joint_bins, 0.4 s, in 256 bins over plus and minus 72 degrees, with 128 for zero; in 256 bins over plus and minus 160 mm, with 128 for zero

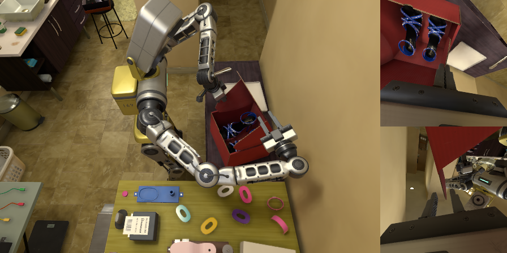R joints 75 48 -53 54 160 -103 76, 487 -252 458, -23 97 0, -86 -21 -47, 31. L joints 120 4 -106 113 88 -81 124, 376 -24 304, 47 11 -88, -28 96 -3, 2. Torso joints 470. Base. Camera 215 -675 1113, -2 53 -85, 100 -6 -5

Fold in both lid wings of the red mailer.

123 128 135 137 125 134 131 71 128 128 128 128 128 128 128 0 128 128 128 128
